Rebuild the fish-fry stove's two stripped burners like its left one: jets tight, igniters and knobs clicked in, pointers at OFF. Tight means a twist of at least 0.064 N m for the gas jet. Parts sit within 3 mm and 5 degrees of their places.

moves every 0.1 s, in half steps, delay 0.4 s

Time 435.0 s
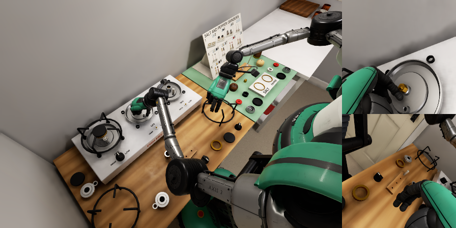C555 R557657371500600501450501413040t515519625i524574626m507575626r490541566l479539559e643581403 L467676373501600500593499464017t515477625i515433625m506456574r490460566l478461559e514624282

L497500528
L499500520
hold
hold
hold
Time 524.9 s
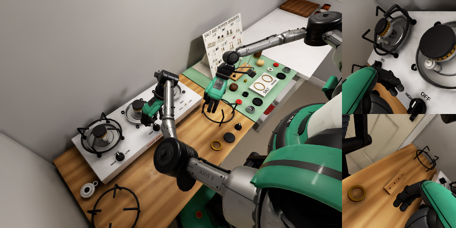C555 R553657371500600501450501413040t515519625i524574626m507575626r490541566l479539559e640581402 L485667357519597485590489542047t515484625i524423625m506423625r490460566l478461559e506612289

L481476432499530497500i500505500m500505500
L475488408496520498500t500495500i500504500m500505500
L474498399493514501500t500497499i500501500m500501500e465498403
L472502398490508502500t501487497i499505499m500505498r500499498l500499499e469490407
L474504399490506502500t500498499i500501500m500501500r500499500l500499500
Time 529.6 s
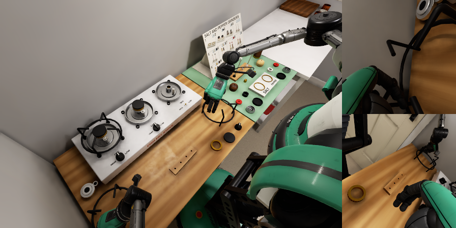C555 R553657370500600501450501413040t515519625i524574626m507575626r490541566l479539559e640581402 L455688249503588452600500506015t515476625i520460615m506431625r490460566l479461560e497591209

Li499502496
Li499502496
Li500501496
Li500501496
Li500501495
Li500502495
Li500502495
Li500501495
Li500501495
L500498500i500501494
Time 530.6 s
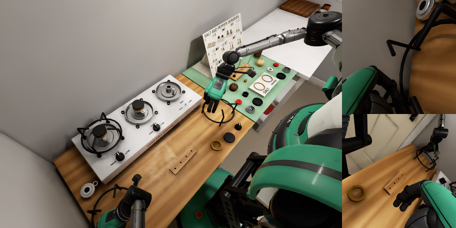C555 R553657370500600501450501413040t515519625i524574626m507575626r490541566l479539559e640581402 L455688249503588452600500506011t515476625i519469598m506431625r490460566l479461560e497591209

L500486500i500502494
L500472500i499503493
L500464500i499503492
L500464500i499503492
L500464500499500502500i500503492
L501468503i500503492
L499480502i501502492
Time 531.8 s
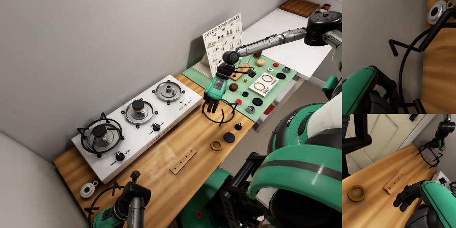C555 R553657371500600501450501413040t515519625i524574626m507575626r490541566l479539559e640581402 L455678249503587451600500506010t515476625i519471584m506431625r490460565l479461560e497585206

hold
hold
L503468506503502499500
L507440517504504500500
L515430537506506501500
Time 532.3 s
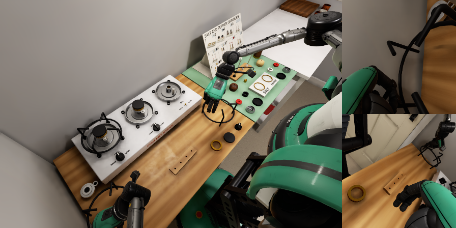C555 R553657370500600501450501413040t515519625i524574626m507575626r490541566l479539559e640581402 L455678249503587451600500506011t515476625i519469582m506431625r490460565l479461560e497585206

L522438554508510502500
L528452568509514500500
L530466576511514501500
L530474581511514501500
L530478581511516501500
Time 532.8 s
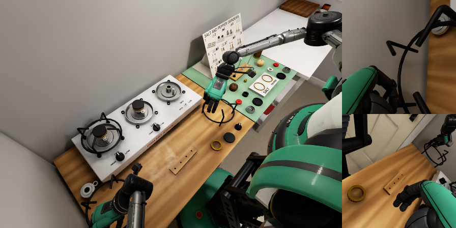C555 R553657370500600501450501413040t515519625i524574626m507575626r490541566l479539559e640581402 L457666255501588453600500502011t515476625i519469582m506431625r490460565l479461560e498581205

L530478581510516503500e485530528
L530478581510516503500
L529478583510518503500
L526478581510520503500
L520478583510522503500i500502497r500499501
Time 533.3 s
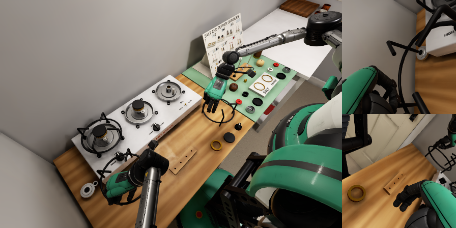C555 R553657370500600501450501413040t515519625i524574626m507575626r490541566l479539559e640581402 L465658278493592461599502487011t515476625i519469582m506431625r490460565l479461560e495588211

L515476584511524501500
L511476584509526500500
L506476584508528502500
L500478583506530501500
L493476584506534501500
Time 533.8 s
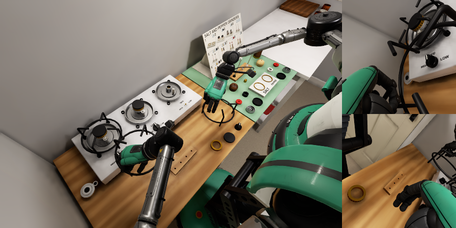C555 R553657371500600501450501413040t515519625i524574626m507575626r490541566l479539559e640581402 L471653301484594470595506468011t515476625i519469582m506431625r490459564l479461560e491597222

L488476584505536503500e488498537
L485476582505536503500
L478478581504538502500
L473476578502540501500
L467476577501542503500
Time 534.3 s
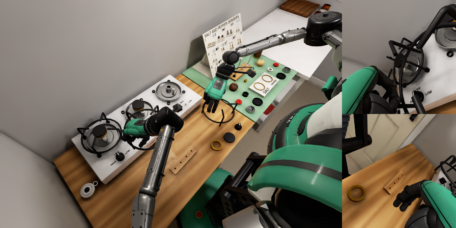C555 R553657371500600501450501413040t515519625i524574626m507575626r490541566l479539559e640581402 L471647322476595478583508445011t515476625i519469582m506431625r490459565l479461560e489602232

L463478576501542503500
L460478574499542502500
L460478574498542504500
L460478574497544505500e492480546
L458482573497544505500
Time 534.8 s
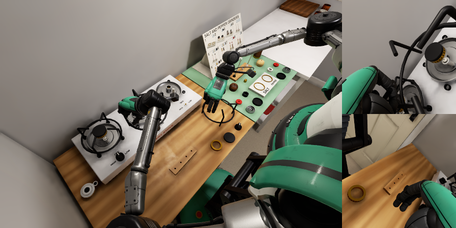C555 R553657371500600501450501413040t515519625i524574626m507575626r490541566l479539559e640581402 L462642346467594488554509416010t515476625i519469582m506431625r490459565l479461560e486601245

L458492573497542505500
L462510568495540506500
L470538554495532504500
L478564538498522504500
L488580519501512503500
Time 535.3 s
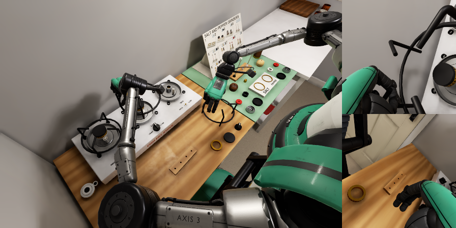C555 R553657371500600501450501413040t515519625i524574626m507575626r490541566l479539559e640581402 L452638365460592497520506402010t515476625i519469582m506431625r490459565l479461560e485597257

L495584504
L499576497i500501498
L502560496
L502532496
hold
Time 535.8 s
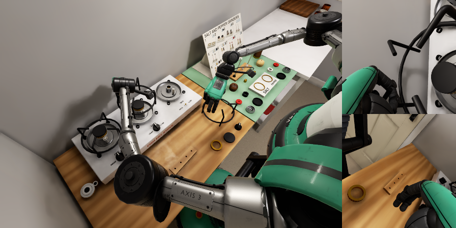C555 R553657371500600501450501413040t515519625i524574626m507575626r490541566l479539559e640581402 L445653377455590502498502400010t515476625i519469582m506431625r490459565l479461560e489599271

L501498498
hold
L501498498499500497500
L502498501497498496500
L503498504494496495500
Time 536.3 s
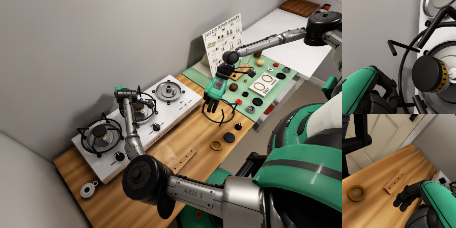C555 R553657371500600501450501413040t515519625i524574626m507575626r490541566l479539559e640581402 L445663377455589503498502400011t515476625i519469582m506431625r490459565l479461560e491604273

L503498504
hold
hold
hold
hold
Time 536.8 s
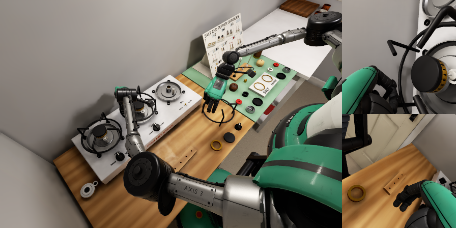C555 R553657371500600501450501413040t515519625i524574626m507575626r490541566l479539559e640581402 L445664377457590499500499400011t515476625i519469582m506431625r490459565l479461560e492604275

L500502500499500497500
L500508500
L501514498
L503520499i499502497
L503518499
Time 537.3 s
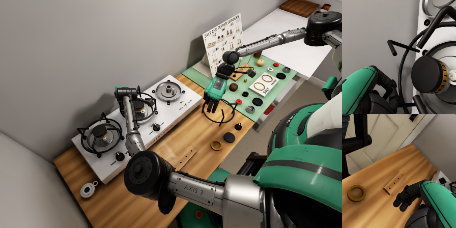C555 R553657371500600501450501413040t515519625i524574626m507575626r490541566l479539559e640581402 L445665377457590499500499400011t515476625i519469582m506431625r490459565l479461560e492604276

L503514499
L501510498i500502497
L503508499
L503504499
L503502499498500499500
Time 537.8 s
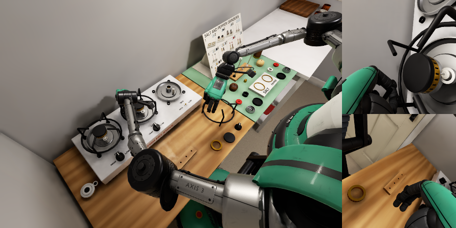C555 R553657371500600501450501413040t515519625i524574626m507575626r490541566l479539559e640581402 L445670377457591499500499400010t515476625i519469582m506431625r490459565l479461560e494605277

hold
hold
Li500501499r500500501
Li500501500r500500501
Lt500501500i500499500m500499500
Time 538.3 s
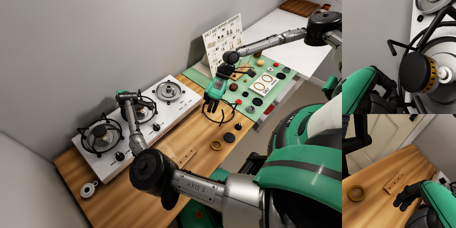C555 R553657371500600501450501413040t515519625i524574626m507575626r490541566l479539559e640581402 L445671377457590499500498400010t515476625i519470582m506431625r490459564l479461560e494606278

Lt500502500i500499500m500498500
Lm500499500
Lt500502500i500499503
Lt500501500i502486527m500501500r500501501
Lt500499500i503470538
L500502500i504467533r500501502
Li502485512
Li500501500
Li499507497
hold
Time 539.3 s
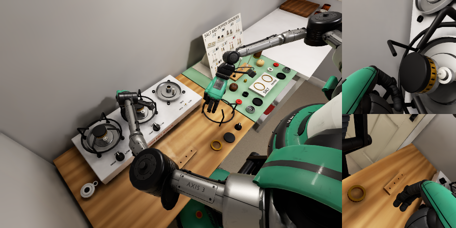C555 R553657370500600501450501413040t515519625i524574626m507575626r490541566l479539559e640581402 L446670377458591499500498400019t515478625i520458608m506430625r490459565l479461560e494606277

Li500502499
hold
hold
hold
hold
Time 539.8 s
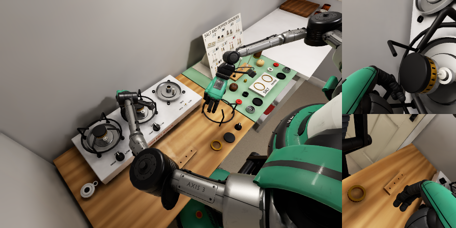C555 R553657370500600501450501413040t515519625i524574626m507575626r490541566l479539559e640581402 L446670377458591499500498400024t515477625i522446619m506431625r490460565l479461560e494606278

Lr499500502
hold
hold
Lr500499501
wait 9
L500478500r501499501e490486493
L500452500e484478487
L498436499i500495503e483476485
L499432497t500499500i501491505r500501499e485476485
L498428499i501490504e484474487
L500430500i501493502
L500432500
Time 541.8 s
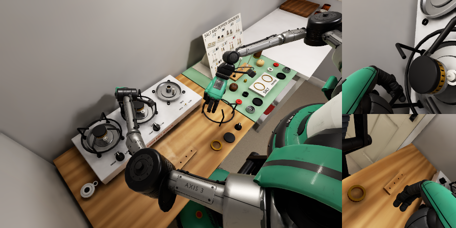C555 R553657371500600501450501413040t515519625i524574626m507575626r490541566l479539559e640581402 L446662377458591498500498400025t515477625i522444620m506431625r491459567l479461560e492602275

L500430500i500497501
L500432500i500498501
L500434500i500498501
L500436500
L500444500
